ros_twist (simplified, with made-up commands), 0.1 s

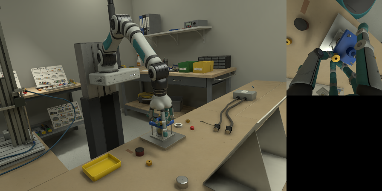R 647 -157 117, -11 13 -99, 45 89 7, 16, tips 0 -17 146, 95 -31 143, 0 17 146, -11 9 144, -96 -32 142. Camera 1165 -802 465, -68 70 -25, 73 68 -8

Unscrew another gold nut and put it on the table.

twist: {linear: {x: -0.003, y: -0.001, z: 0.001}, angular: {x: 0.25, y: -0.18, z: 1.92}}
gripper: {position: 0.001}
thumb: {thumb_x: 0.000, thumb_y: 0.000, thumb_z: 0.000}
index: {index_x: 0.000, index_y: 0.000, index_z: 0.000}
middle: {middle_x: 0.000, middle_y: 0.000, middle_z: 0.000}
ring: {ring_x: 0.000, ring_y: 0.000, ring_z: 0.000}
little: {little_x: 0.000, little_y: 0.000, little_z: 0.000}
